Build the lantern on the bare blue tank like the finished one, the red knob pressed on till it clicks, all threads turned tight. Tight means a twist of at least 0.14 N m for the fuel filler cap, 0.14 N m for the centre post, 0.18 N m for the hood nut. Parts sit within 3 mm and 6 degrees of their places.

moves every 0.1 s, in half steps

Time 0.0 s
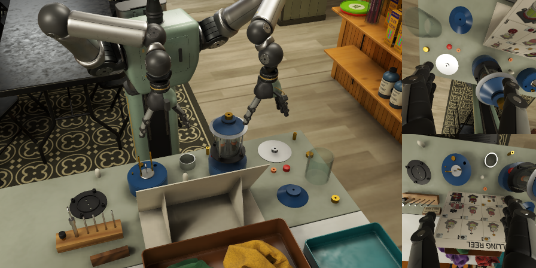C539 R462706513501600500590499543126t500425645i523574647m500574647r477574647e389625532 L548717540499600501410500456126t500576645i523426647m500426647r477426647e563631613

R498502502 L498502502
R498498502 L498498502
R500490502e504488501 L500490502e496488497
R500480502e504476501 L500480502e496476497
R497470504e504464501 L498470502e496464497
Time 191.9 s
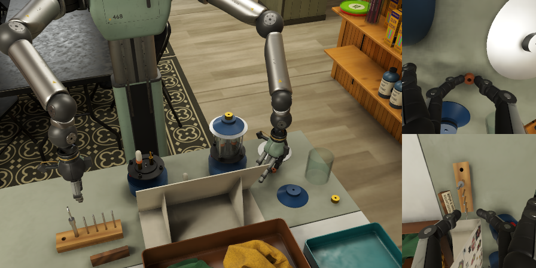C539 R397736469500600500477500597029t500476645i523602629m500522647r477598633e358635525 L563786547497600498576503565017t500519645i523404635m500484646r477404634e554662601

Li500507504r500507505
L498504502i500505503r500504503
L498492502i500502501r500501500
L496472501i500505503r500501500e512474502
L497440495e519454508
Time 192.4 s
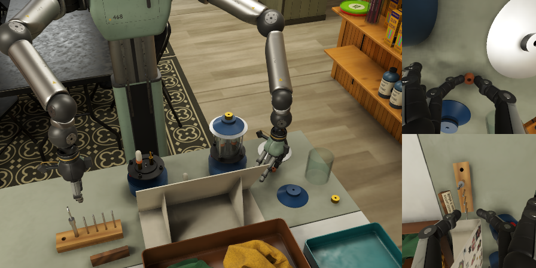C539 R397736469499600500477500597029t500476645i523602629m500522647r477598633e358635525 L563783546497600498576504565016t500518645i523411639m500484646r477410639e555660602

L494412489500502500500t500494498r500504502e520444510
L487396473500506500500r500505503e513440496
L476388455500510500500
L465394440500514500500
L454404434502516500500
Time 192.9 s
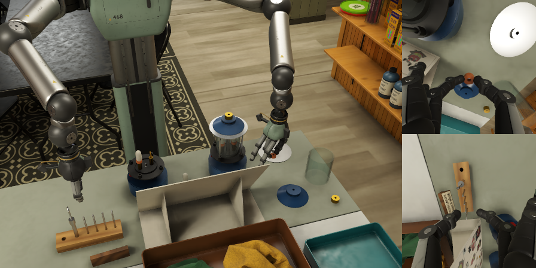C539 R397735469499600500477500597029t500476645i523602629m500522647r477598633e358635525 L560759539497600497579504561016t500518645i523415642m500484646r477414641e558645602

L441410438502520498500
L429418448500524498500
L414420459500528500500
L409426476500530500500e474452464
L402428489500532500500e477454471
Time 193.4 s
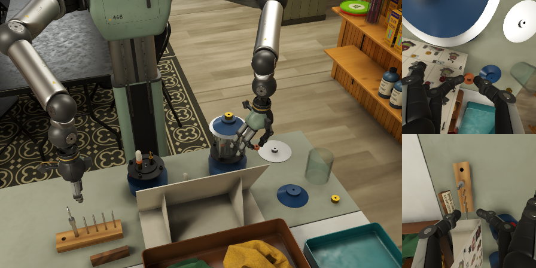C539 R397736469499600500477500597029t500476645i523602629m500522647r477598633e358635525 L539734523496600498592504540016t500518645i523415642m500484646r477415642e553633592

L399434497500532500500e477460473
L400450503502530500500e470460468
L401464505500530500500e464456465
L397488509500532500500
L393504508500532500500
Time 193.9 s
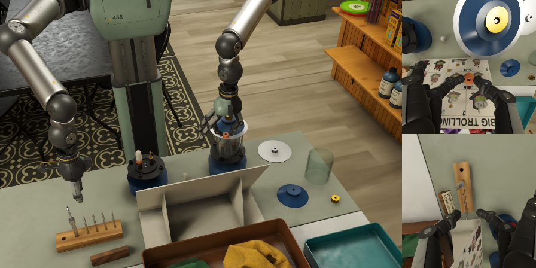C539 R397736469500600500477500597029t500476645i523602629m500522647r477598633e358635525 L511722523496600499599504511016t500518645i523415642m500484646r477415642e546624585

L387516507502534500500
L381520506502536500500
L381520504500536502500e435502447
L381520506500538502500
L382522510500536500500
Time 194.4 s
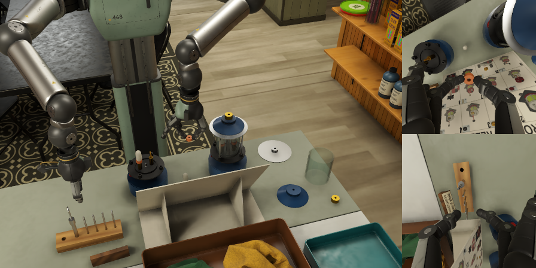C539 R397736469500600500477500597029t500476645i523602629m500522647r477598633e358635525 L480726524496600501597504478016t500518645i523415642m500484646r477415642e530625571

L382526512500536500500
L383530514498536500500
L391534516498534502500e417514464
L407542517500528502500
L428546515500522500500
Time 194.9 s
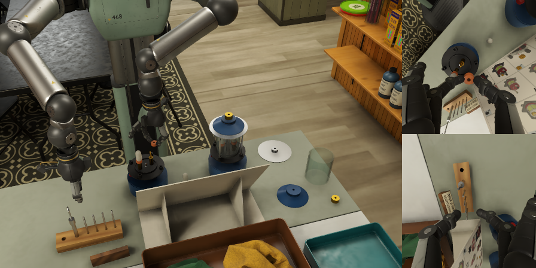C539 R396736469500600500477500597029t500476645i523602629m500522647r477598633e358634525 L450735527496600502586504449016t500518645i523415642m500484646r477415642e508630560

L461544511500512500500
L487536506
L502524502
L502514502
hold
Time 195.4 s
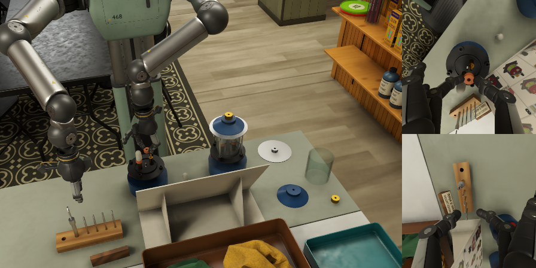C539 R397736469500600500477500597029t500476645i523602629m500522647r477598633e358635525 L444743528497600503583504444016t500518645i523415642m500484646r477415642e502636559

hold
hold
hold
hold
hold
hold
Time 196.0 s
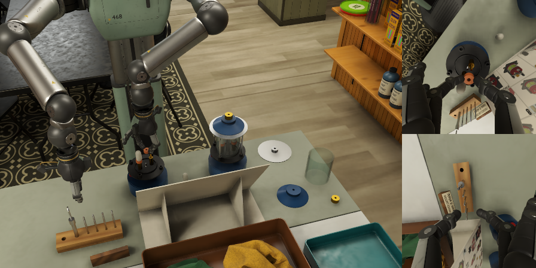C539 R397736469500600500477500597029t500476645i523602629m500522647r477598633e358635525 L444743528497600503583504444016t500518645i523415642m500484646r477415642e502636559

L503502505
L506502503
L504502503500502500500
hold
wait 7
L503500505
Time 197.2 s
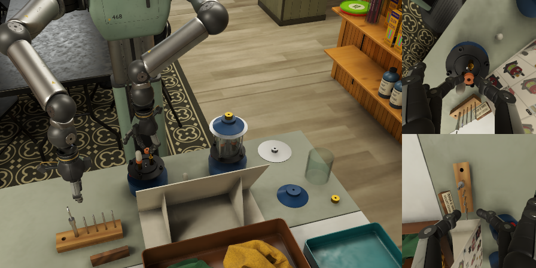C539 R397736469500600500477500597029t500476645i523602629m500522647r477598633e358635525 L445743528497600503582504443016t500518645i523415642m500484646r477415642e503636559

L505502507498500500500
L506502509496500497500
L506504511496500497500
L506504509496500497500
L508506510496500497500
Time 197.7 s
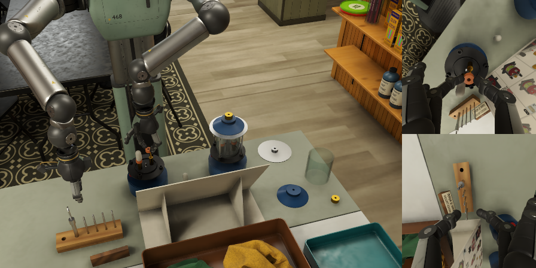C539 R397736469500600500477500597029t500476645i523602629m500522647r477598633e358635525 L446744529499600500582501443016t500518645i523415642m500484646r477415642e503636559

L508506510
L505508507498500500500
L503510505
L501512504
L502512502
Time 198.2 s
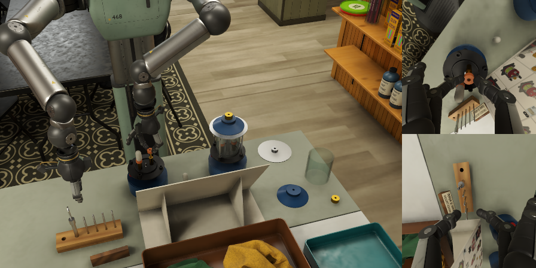C539 R397736469500600500477500597029t500476645i523602629m500522647r477598633e358635525 L447746530499600499582500443016t500518645i523415642m500484646r477415642e504637559

L502512502
L502512502
L500512502
L502512502
L501512504
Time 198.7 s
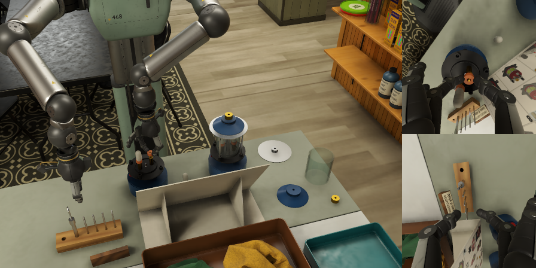C539 R397736469500600500477500597029t500476645i523602629m500522647r477598633e358635525 L447749530499600499582500443016t500518645i523415642m500484646r477415642e504639559

L501510504
L501510504
L502512502
L502512502
L501512504
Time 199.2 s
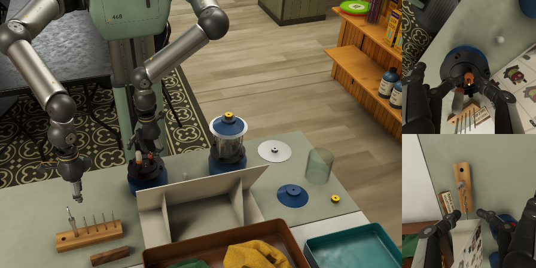C539 R397736469500600500477500597029t500476645i523602629m500522647r477598633e358635525 L447751530499600499582500443016t500518645i523415642m500484646r477415642e503641559

L501510504
L502508502
L501500504
hold
hold
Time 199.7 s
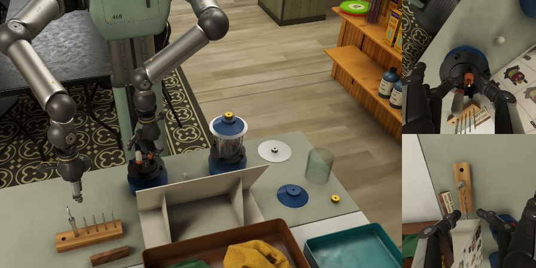C539 R397736469500600500477500597029t500476645i523602629m500522647r477598633e358635525 L447752530499600499582500443016t500518645i523415642m500484646r477415642e503641559

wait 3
Lt500497499m500503499
Lt500499500m500501500
Lt500501500m500499500
Lt500501500
Lt500501500m500499500
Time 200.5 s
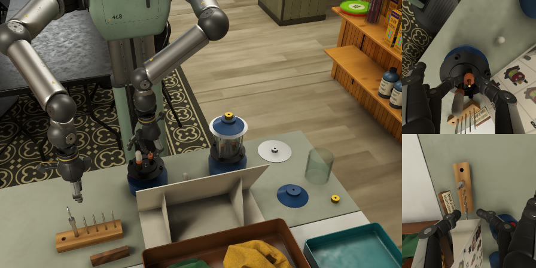C539 R397736469500600500477500597029t500476645i523602629m500522647r477598633e358635525 L447752530499600499582500443019t500519645i523415642m500483646r477415642e503641559

Lt500501500m500498500
Lt500505500i500499499m500495500r500499499
Lt500507500i500491494m500495500r500491494
Lt500506500i500487491r500487492
Lt500503500i500486490r500488492
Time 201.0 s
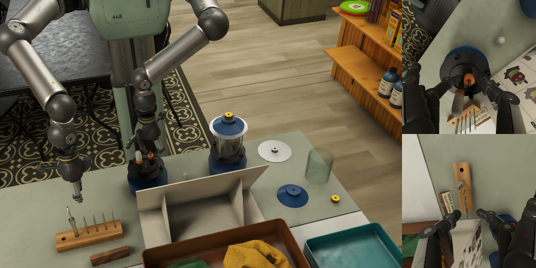C539 R397736469500600500477500597029t500476645i523602629m500522647r477598633e358635525 L447752530499600499582500443030t500525645i523407636m500478646r477405636e503641559

Lm500499500r500490493
Li500494495m500499500
Li500496497
L502500502500498500500r500496496
Lr500496496
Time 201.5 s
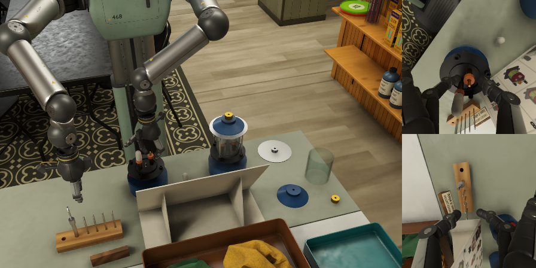C539 R397736469500600500477500597029t500476645i523602629m500522647r477598633e358635525 L447752530499600499583500444031t500525645i523398629m500477647r477401632e503641559

hold
L502494502500502500500r500498498
L502482502
L504468503500502500500
L507460505500506500500
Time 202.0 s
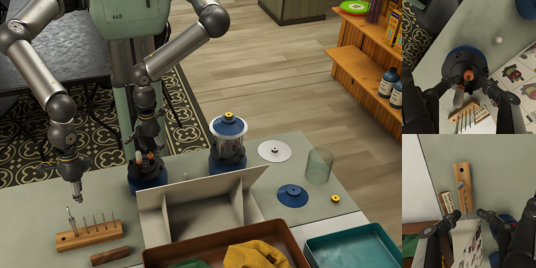C539 R397736469500600500477500597029t500476645i523602629m500522647r477598633e358635525 L447748530500600499582500443031t500525645i523398629m500477647r477402633e504639559

L515468505500518500500r500497498
L529494506500534500500
L544522506500550500500r500496496
L554544506502564500500r500497497
Re508502500 L558556507504570501500e519502506
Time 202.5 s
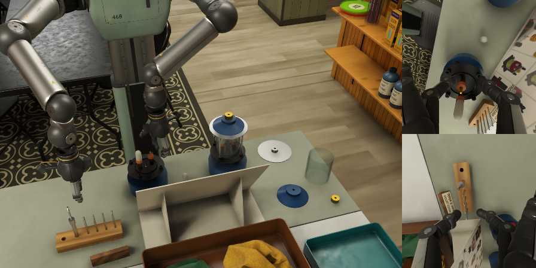C539 R397736469500600500476500597029t500476645i523602629m500522647r477598633e358635525 L457750531499600501550501414031t500525645i523398629m500477647r477399630e510636561

Re508500500 L558562507502570500500e513504505
Re508498500 L558564507502570500500e511514504
L557566509502572500500e519534508
L552562506500566500500e526550513
L548556507500560500500e526552515
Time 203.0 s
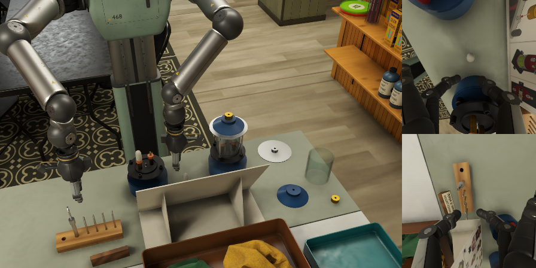C539 R397736469500600500477500597029t500476645i523602629m500522647r477598633e358634525 L472767533500600504489504401031t500525645i523398629m500477647r477398629e515643563

L538544505500546500500e520540514
L526530505500532500500e514532511
L514518503500520498500e510522510
L506508503e502508502
L504504503498504500500
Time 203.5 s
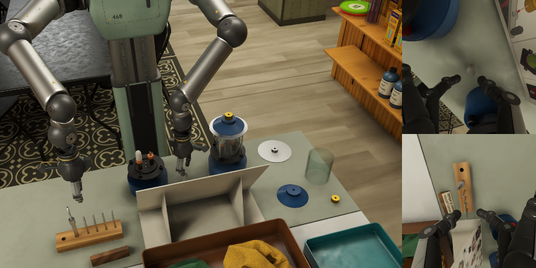C539 R397736469500600500476500597029t500476645i523602629m500522647r477598633e358634525 L477773534501600504468505405031t500525645i523398629m500477647r477398629e518651566

hold
hold
L502502502
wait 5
L498502502
hold
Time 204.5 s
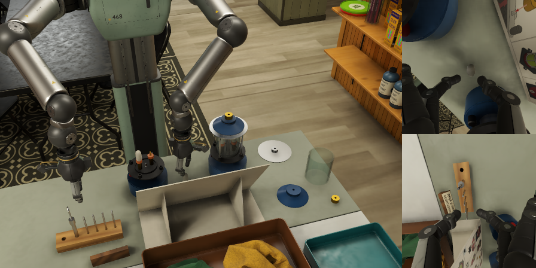C539 R397736469500600500477500597029t500476645i523602629m500522647r477598633e358634525 L477773534501600504467504406031t500525645i523398629m500477647r477398629e518651566

hold
hold
L502512498
L501524496e492522500
L500536498502500500500e493540507
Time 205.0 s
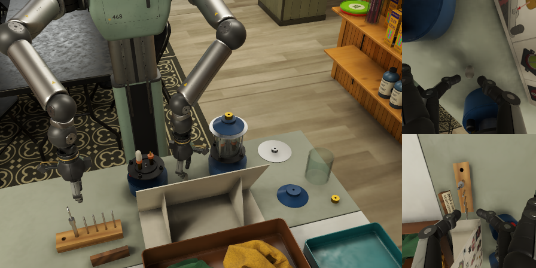C539 R397736469500600500476500597029t500476645i523602629m500522647r477598633e358635525 L477776533501600504467504406031t500525645i523398629m500477647r477398629e518653566

L500542500
L502534502
L499518504
hold
L500502502
L502502502t500498500m500502500
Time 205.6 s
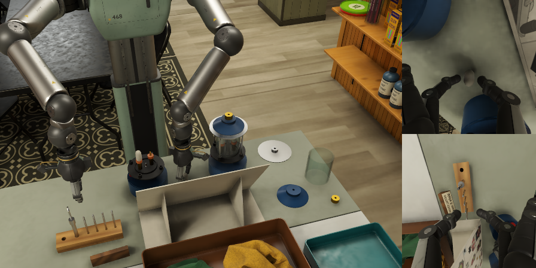C539 R397736469500600500476500597029t500476645i523602629m500522647r477598633e358634525 L477782533501600505467505406031t500525645i523398629m500477647r477398629e516660567

Lt500494500m500505500
Lt500491500m500508500
Lt500495500m500505500
Lt500494500m500505500
Lt500499500m500501500
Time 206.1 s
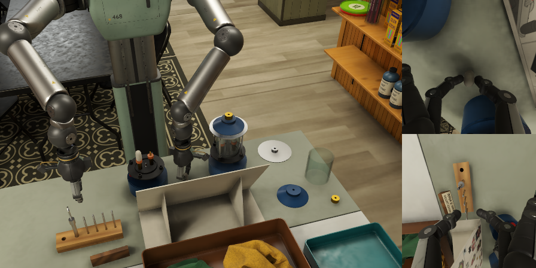C539 R397736469500600500477500597029t500476645i523602629m500522647r477598633e358634525 L477782533501600505467505406019t500519645i523398629m500482647r477398629e516660567

Lt500496498i500502502m500505498r500502502
Li500505504r500505504
Lt500496499i500506505m500506498r500506505
Lr500506505
Li500505504r500506504
